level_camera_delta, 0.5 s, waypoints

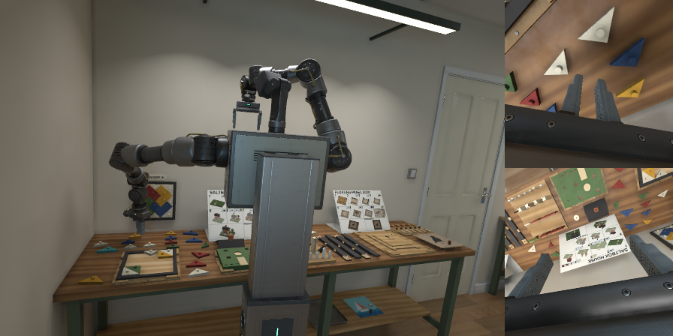R -31 -18 1299, 0 100 0, -98 0 -17, 110. L -541 562 1293, 5 100 7, -85 0 52, 19. Base. Camera 1434, 1 14 99, 100 -8 0

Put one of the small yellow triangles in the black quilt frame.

R500500500500500500500 L437513576506424499500 B500500500
